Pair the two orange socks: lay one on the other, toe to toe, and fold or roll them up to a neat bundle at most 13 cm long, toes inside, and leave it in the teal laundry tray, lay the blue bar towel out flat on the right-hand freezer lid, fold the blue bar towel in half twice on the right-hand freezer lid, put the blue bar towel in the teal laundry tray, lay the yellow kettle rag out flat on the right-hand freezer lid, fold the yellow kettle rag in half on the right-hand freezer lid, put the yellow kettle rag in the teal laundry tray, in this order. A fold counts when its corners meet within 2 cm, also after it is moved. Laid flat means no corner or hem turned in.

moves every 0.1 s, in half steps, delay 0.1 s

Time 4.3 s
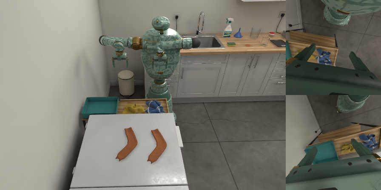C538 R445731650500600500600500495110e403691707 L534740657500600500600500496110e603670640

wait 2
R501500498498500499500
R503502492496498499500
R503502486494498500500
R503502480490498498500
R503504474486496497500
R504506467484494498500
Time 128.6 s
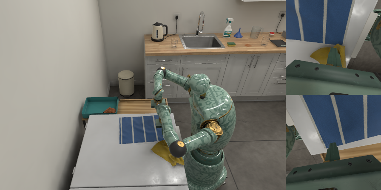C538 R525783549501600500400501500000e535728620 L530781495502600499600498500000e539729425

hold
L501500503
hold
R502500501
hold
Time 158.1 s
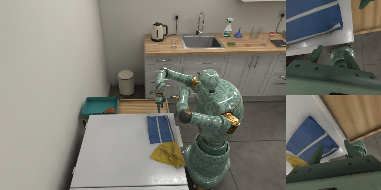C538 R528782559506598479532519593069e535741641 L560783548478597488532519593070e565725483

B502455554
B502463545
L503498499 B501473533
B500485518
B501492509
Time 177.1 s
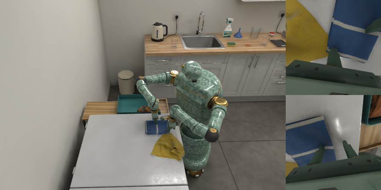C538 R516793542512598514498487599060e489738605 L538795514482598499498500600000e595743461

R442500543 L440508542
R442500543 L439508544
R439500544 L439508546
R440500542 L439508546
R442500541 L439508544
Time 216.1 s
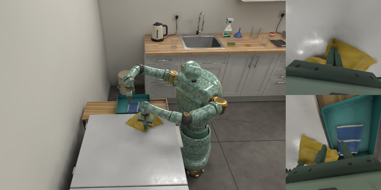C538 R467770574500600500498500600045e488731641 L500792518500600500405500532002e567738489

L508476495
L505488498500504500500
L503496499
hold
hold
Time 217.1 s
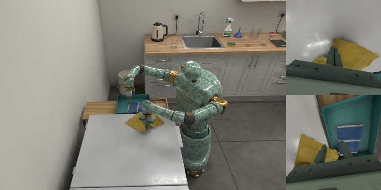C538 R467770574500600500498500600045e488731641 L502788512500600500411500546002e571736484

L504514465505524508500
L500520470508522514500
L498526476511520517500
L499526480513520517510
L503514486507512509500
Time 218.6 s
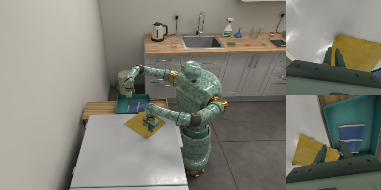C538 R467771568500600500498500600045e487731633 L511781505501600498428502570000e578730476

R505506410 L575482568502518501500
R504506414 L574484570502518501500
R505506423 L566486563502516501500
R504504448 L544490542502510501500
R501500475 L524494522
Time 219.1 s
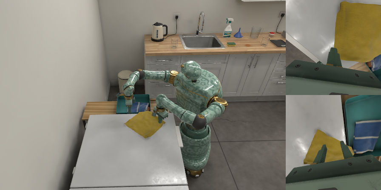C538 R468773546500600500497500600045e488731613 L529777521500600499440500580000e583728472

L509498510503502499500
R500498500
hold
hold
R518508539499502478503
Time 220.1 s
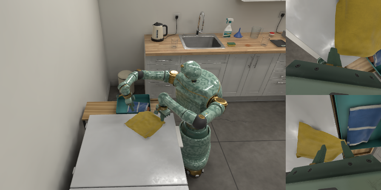C538 R477778563538592498501502600049e485740631 L531777523500600500441500581000e583729472

R546548566502504448500
R544548554501502451500
R530534534502502467500
R515516518502502484500
R506504507
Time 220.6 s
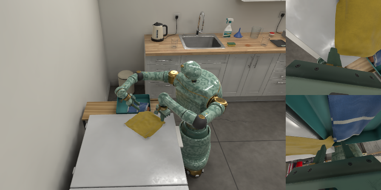C538 R487789576570572497505500600049e486749640 L531777523500600500441500581000e583729472

hold
hold
R514490514500498504485 L478508479499486504500
R526480527499496508468 L453518459497470508500
R530474534498496510500 L441522451499464508500
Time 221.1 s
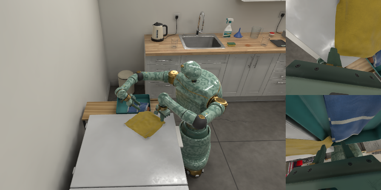C538 R489788579569572497504500600031e487749644 L528778520498600500435499576000e582730472

R530478534500496511490 L441522451501462509500
R527488536500496511500 L442522449501464509500
R527502536500494511495 L442522449501464509500
R522518534501494509500 L441522451500464511500
R516528531499496508500 L443522451500464511500
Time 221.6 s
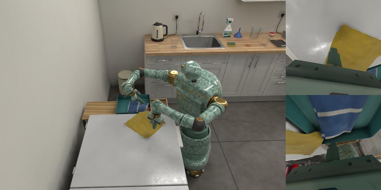C538 R496786588561579500500500600000e490748655 L512784507491600499414493551000e580736473

R511534523499498508500 L451524459501470509500
R506536517500498506500 L464526470502476507500
R504536508 L480530484
R503534503 L494530493499496502500
R502530501 L500532500
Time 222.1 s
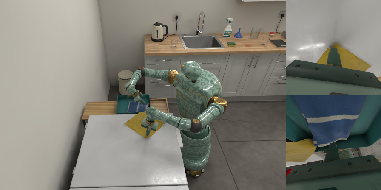C538 R498795592557582501498500600000e492751659 L502792499487599498406488532000e578741474

R500528500 L501530498
R501518492 L502518494
R502506484 L502504488
R501498479 L501504485
R501498479 L502502484
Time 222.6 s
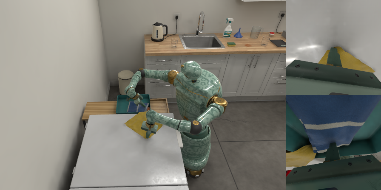C538 R498800590558582501498500600000e491753657 L502796497486599497406488532000e578744474

R501498481 L501502485
R501500481 L501502485
R501498481 L502502484
R503498480 L502502484
R503498480 L501502485
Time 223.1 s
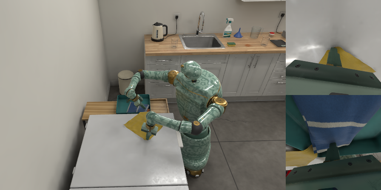C538 R498800585557582501498500600000e490753652 L502796493486599497406488532000e579743473

R502496482 L501498485
R500476489 L502480490
R500452496499500502510 L503458497
R497446501500500504509 L507446509500504500500
R491452501501504509523 L515448518499510497500
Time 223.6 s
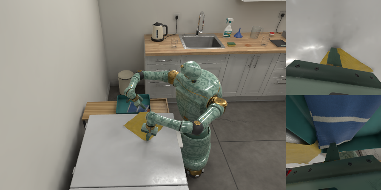C538 R498793581557582501498500600010e489750650 L503791491486599497406488533000e580739472

R477466498503508516500 L524458532498520493500
R467476496502512524537 L531462548500530489500
R463480497500512528500 L538462554500536487500
R463480497500514528500 L541462556500536487500
R465482498501514526500 L538466552500534489500
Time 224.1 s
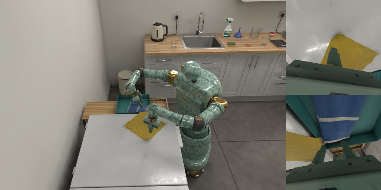C538 R491786581540591498507499600050e489745651 L510780502494600499416495554000e580730474

R467484496501512526500 L534470547502530490500
R477490498500508517500 L522480532501520492500
R490494498499504508500 L512490515501510496500
L504496506
R500498500
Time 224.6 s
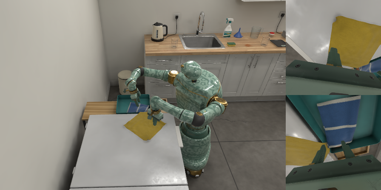C538 R484783580526597496515500599050e489743651 L516774510500600500428500569000e580726475

hold
hold
L480524480
L458550459
L447564448
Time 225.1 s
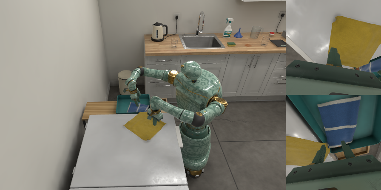C538 R484783581526597496515500599050e489743651 L513778507500600500428500569000e578729476

L450562450
L463556456
L474552465
L486546474
L495538479
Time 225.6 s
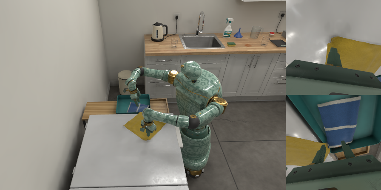C538 R484783580526597496515500599050e489743651 L503793496500600500428500569000e574738479

L499518478
L502504477
L503502475
L503502474
L503502474
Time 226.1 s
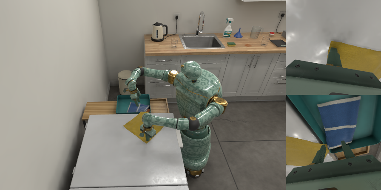C538 R484783581526597496515500599050e489743651 L503797490500600500428500569000e575739478

L505498476
L507470486e509490493
L513440499500502500500
L528424510500510500500
L542428520500516500500
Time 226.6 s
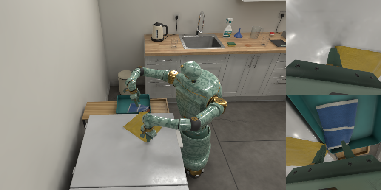C538 R484783580526597496515500599050e489743651 L505789487500600500429500570000e578734475

L549434522500520500500
L549442522500522500500
L536460518500516500500
L519480511501508498500
hold
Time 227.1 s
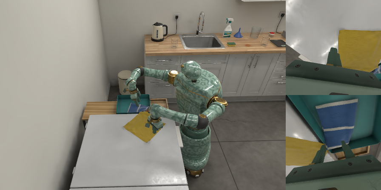C538 R484783580526597496515500599050e489743651 L515775491499600500440499580000e585726470

hold
hold
L502498501
L500502504
L493518530
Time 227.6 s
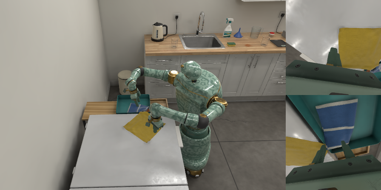C538 R484783580526597496515500599050e489743651 L516774492500600500441500581000e585726471

L486536555
L483544568
L483546568
L484546567
L487544559
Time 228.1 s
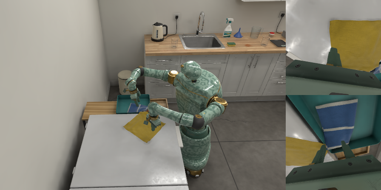C538 R484783580526597496515500599050e489743651 L512785507500600500441500581000e577733476

L489544547
L493542531
L496538518
L499530508
L501518503
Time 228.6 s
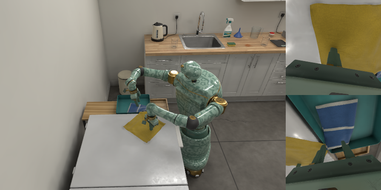C538 R484783580526597496515500599050e489743651 L510796516500600500441500581000e573740480

hold
hold
hold
L505506487
L507506475
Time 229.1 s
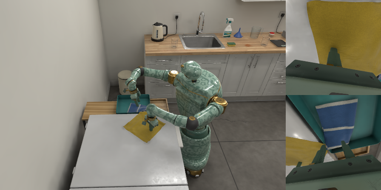C538 R484783581526597496515500599050e489743651 L510796516500600500441499581000e573740479

L510506467
L510500467
L510476478
L512446491498500499500
L524430498
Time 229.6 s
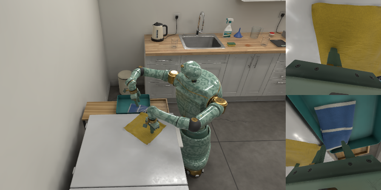C538 R484783580526597496515500599050e489743651 L512793509500600500441500581000e577736476

L539434497
L550442493
L552450491
L538466495
L520482499
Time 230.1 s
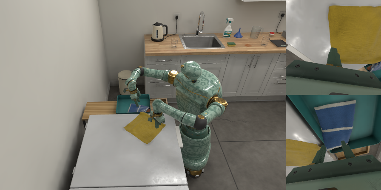C538 R484783580526597496515500599050e489743651 L522778508499600500441500581000e585728470

hold
hold
L502498501
hold
hold
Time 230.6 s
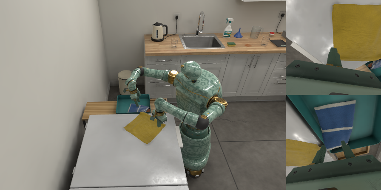C538 R484783580526597496515500599050e489743651 L524777508500600500441500581000e586727470

R510490491500490506495 L508498501500538500511
R520480480498482512491 L517498500500578500523e512498491
R524474475497478514500 L520496499500594500500e514492492
R522476474497476514496 L519496501500594500507
R522478476498476512500 L518496502500594500500
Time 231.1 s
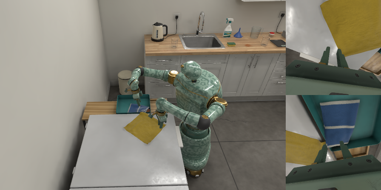C538 R488779576518598497502502600038e488740647 L527776507500600500490500600030e588725468

R523476477498478512500 L518496502500594500500
R521476478498478512500 L517496500500588500500
R518478479500480513500 L516496502500580500500
R514486486499486508500 L512498502500556500500
R507494494 L506498500500528500500
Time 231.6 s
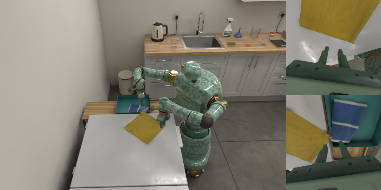C538 R493773570507600499482502598037e487735641 L531776508500600500564500577030e592722467

R503498499500498500500 L502498501
hold
hold
hold
R501500456497488501500 L513506522499534502503
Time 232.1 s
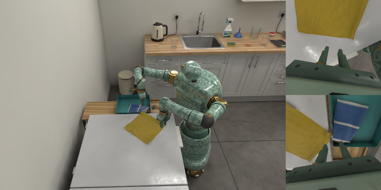C538 R493773569507600499480502598037e487735640 L531776508500600500569500572030e592722467

R501500409496474505500 L525514541499568502506
R505502387495468507500 L531516548501584503500
R505500387495468507500 L531516550501584503500
R506500391496468505500 L532516552499582502500
R510502391495468507500 L532516552499582502500
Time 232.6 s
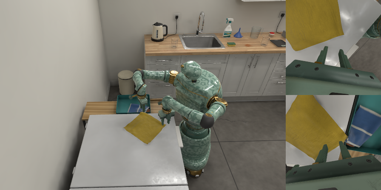C538 R494773546504600498458503591037e487732615 L538779518498600501598502518036e591722468

R519504390495468507500 L530516552499584502500
R529506391495468507500 L530514547499578502503
R540508397493468506500 L519508530499548502500
R549510401495468507500 L509502512500518500500
R558512406495468507500e550506416
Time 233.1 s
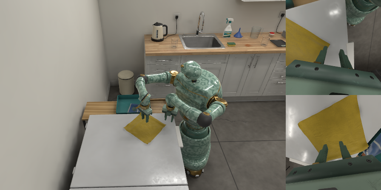C538 R500775517499600496433503574037e497731589 L545783529497600501591503458039e588721470

R565514411495468507500e554514417
R570516415497468508500
R571516417497468508500
R569514423497468508500
R563512432497472508500
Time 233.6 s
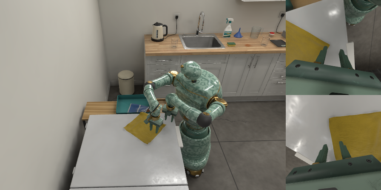C538 R517780494495600494415499552037e514733568 L545783529497600501591503459039e588721470

R545508453496482505500
R522504476497490503500
R507500492
hold
hold
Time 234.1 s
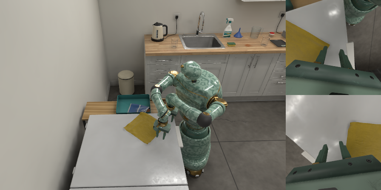C538 R525781486493599492409497541037e521733562 L545783529497600501591503459039e588722469

hold
B500501499
B503506490
B507516474
B512526458
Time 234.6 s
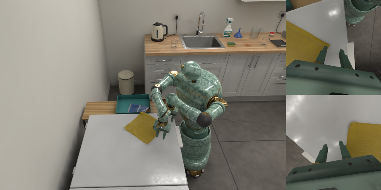C538 R523781486492599492410497543037e521733562 L544782529497600501590503457039e585722468

B516533447
B518536443
B517534445
B513527456
B508518471
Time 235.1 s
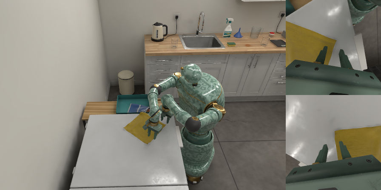C538 R506782488491599494420497559037e519733563 L535783526498600502580503441039e564722458

hold
hold
hold
hold
L500500500
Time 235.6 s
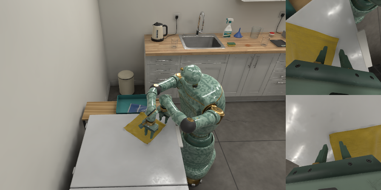C538 R504781489491599494422497562037e519733563 L533783526498600502578503438039e561722458

hold
hold
R501522498 L504522501
R502544494500502500500 L508544501
R502554494 L508554501500502500500
